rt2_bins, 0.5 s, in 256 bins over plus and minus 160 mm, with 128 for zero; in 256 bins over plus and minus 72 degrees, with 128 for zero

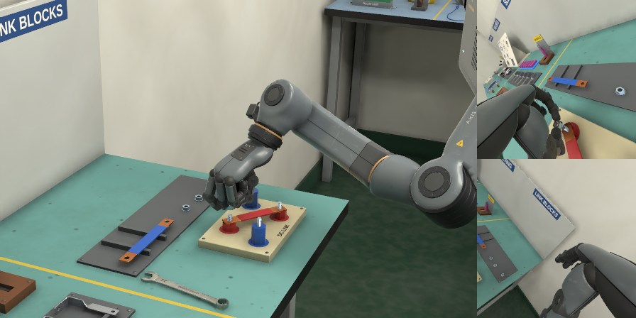R 495 -156 453, 0 0 -100, 100 0 0, 96, tips 17 -13 122, 29 106 124, 6 107 125, -18 107 121. L 566 187 60, 0 0 -100, -75 -66 0, 3, tips 16 -31 107, 25 -58 110, 6 -44 64, -13 -42 56. Camera 445 1500 719, 8 -92 -39, -100 -9 2

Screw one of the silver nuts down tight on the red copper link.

0 128 128 128 128 128 128 0 128 128 128 128 128 128 128 128 128 128 128 128 128 127 118 131 123 138 255 128 128 128 128 128 128 128 128 128 128 128 128
